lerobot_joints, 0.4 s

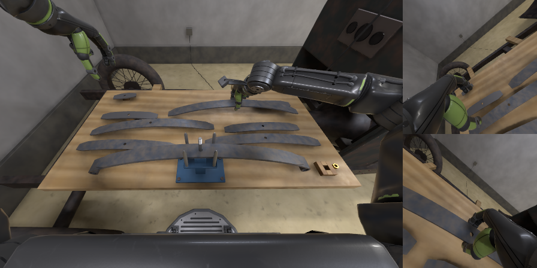R joints 99 42 -100 104 58 -68 71, 560 -151 83, 5 0 -100, 100 1 5, 29, tips 15 26 124, 24 72 125, 6 69 125, -10 43 56, -22 42 51. L joints 118 60 -84 106 85 -90 46, 481 277 282, 0 0 -100, -100 -1 0, 65, tips 15 -7 124, 24 -86 125, 6 -87 125, -10 -41 66, -21 -39 60. Torso joints 306. Base. Head 0 52. Camera 99 0 468, 61 0 -79, 0 -100 0
{"right_j1.pos": 98.7, "right_j2.pos": 41.6, "right_j3.pos": -99.6, "right_j4.pos": 104.1, "right_j5.pos": 58.2, "right_j6.pos": -67.8, "right_j7.pos": 70.5, "right_grip.pos": 30, "right_thumb_x.pos": 14.6, "right_thumb_y.pos": 26.5, "right_thumb_z.pos": 123.9, "right_index_x.pos": 24.2, "right_index_y.pos": 72.1, "right_index_z.pos": 124.9, "right_middle_x.pos": 6.4, "right_middle_y.pos": 68.8, "right_middle_z.pos": 124.8, "right_ring_x.pos": -10.3, "right_ring_y.pos": 43.2, "right_ring_z.pos": 55.5, "right_little_x.pos": -21.8, "right_little_y.pos": 41.9, "right_little_z.pos": 50.6, "left_j1.pos": 117.7, "left_j2.pos": 60.2, "left_j3.pos": -83.5, "left_j4.pos": 105.6, "left_j5.pos": 84.7, "left_j6.pos": -89.7, "left_j7.pos": 45.9, "left_grip.pos": 67, "left_thumb_x.pos": 15.3, "left_thumb_y.pos": -6.9, "left_thumb_z.pos": 123.9, "left_index_x.pos": 23.9, "left_index_y.pos": -86.3, "left_index_z.pos": 125.2, "left_middle_x.pos": 6.0, "left_middle_y.pos": -86.6, "left_middle_z.pos": 125.2, "left_ring_x.pos": -9.7, "left_ring_y.pos": -40.5, "left_ring_z.pos": 65.8, "left_little_x.pos": -21.4, "left_little_y.pos": -39.0, "left_little_z.pos": 59.8, "t1.pos": 306.5, "forward.pos": 0.0, "left.pos": 0.0, "turn_left.pos": 0.0, "pan.pos": -0.2, "tilt.pos": 52.0}

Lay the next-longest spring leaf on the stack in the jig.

{"right_j1.pos": 99.6, "right_j2.pos": 41.7, "right_j3.pos": -98.9, "right_j4.pos": 104.1, "right_j5.pos": 59.2, "right_j6.pos": -68.6, "right_j7.pos": 69.9, "right_grip.pos": 15, "right_thumb_x.pos": 16.1, "right_thumb_y.pos": 43.0, "right_thumb_z.pos": 119.9, "right_index_x.pos": 23.3, "right_index_y.pos": 63.8, "right_index_z.pos": 123.3, "right_middle_x.pos": 6.1, "right_middle_y.pos": 62.3, "right_middle_z.pos": 122.4, "right_ring_x.pos": -10.6, "right_ring_y.pos": 43.5, "right_ring_z.pos": 55.3, "right_little_x.pos": -21.4, "right_little_y.pos": 41.9, "right_little_z.pos": 50.6, "left_j1.pos": 117.8, "left_j2.pos": 60.2, "left_j3.pos": -83.5, "left_j4.pos": 105.8, "left_j5.pos": 84.8, "left_j6.pos": -89.7, "left_j7.pos": 46.0, "left_grip.pos": 67, "left_thumb_x.pos": 15.5, "left_thumb_y.pos": -6.2, "left_thumb_z.pos": 124.1, "left_index_x.pos": 24.0, "left_index_y.pos": -86.1, "left_index_z.pos": 125.2, "left_middle_x.pos": 6.3, "left_middle_y.pos": -87.2, "left_middle_z.pos": 125.1, "left_ring_x.pos": -9.7, "left_ring_y.pos": -40.6, "left_ring_z.pos": 65.3, "left_little_x.pos": -21.3, "left_little_y.pos": -39.0, "left_little_z.pos": 59.8, "t1.pos": 306.7, "forward.pos": 0.0, "left.pos": 0.0, "turn_left.pos": 0.0, "pan.pos": -0.2, "tilt.pos": 52.0}
